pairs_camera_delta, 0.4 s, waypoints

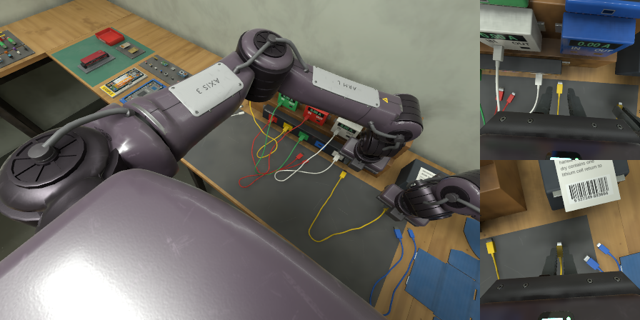R 457 146 624, 25 29 92, 68 62 -38, 11. L 364 12 653, 22 26 94, 77 54 -34, 28. Base. Camera 1471, 0 -52 -85

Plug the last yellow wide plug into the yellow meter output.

R: position x=+0 y=+0 z=+0 grip=-11 | L: position x=+0 y=+39 z=+61 rotation rx=+0.0 ry=-0.3 rz=-0.6 | base forward=+0 left=+0 turn_left=+0.0
